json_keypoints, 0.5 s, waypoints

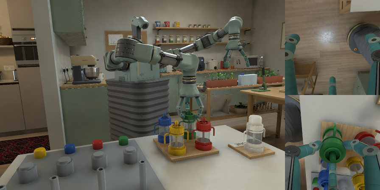R 526 -138 123, 0 0 -100, 66 -75 0, 49, tips 0 -32 145, 28 17 146, -28 17 145. L 526 340 336, 0 0 -100, 0 -100 0, 142, tips 0 82 147, 71 -41 147, -71 -41 147. Base. Camera 1006 -870 373, -72 67 -17, 68 73 -4
{"right": {"points": [525.4, -137.3, 243.1, 502.7, -111.8, 123.0, 548.4, -163.5, 123.2], "thumb": [0.0, -32.2, 145.4], "index": [28.1, 16.8, 145.5], "middle": [-28.0, 16.5, 145.5]}, "left": {"points": [526.0, 340.3, 456.2, 525.8, 259.1, 336.3, 525.8, 421.2, 336.1], "thumb": [0.0, 82.0, 146.6], "index": [71.1, -41.0, 146.5], "middle": [-71.1, -41.0, 146.5]}, "base": [0.0, 0.0, 0.000]}

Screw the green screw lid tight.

{"right": {"points": [524.5, -137.9, 236.3, 531.4, -112.4, 116.1, 518.1, -164.9, 116.4], "thumb": [0.0, -13.7, 138.3], "index": [3.7, 2.6, 134.0], "middle": [-3.9, 2.3, 133.9]}, "left": {"points": [526.3, 340.2, 455.9, 526.1, 259.2, 335.9, 526.1, 421.3, 335.9]}}
